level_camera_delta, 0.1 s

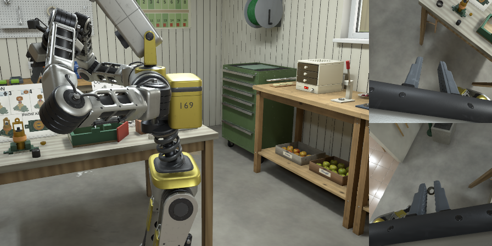R -458 152 1279, -36 74 -56, -84 0 54, 15. L -424 153 1070, -52 74 42, 62 0 78, 30. Base. Camera 580, 0 27 96, 100 1 0

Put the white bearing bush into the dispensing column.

R500500501500500500485 L500500500500500500500 B503500473
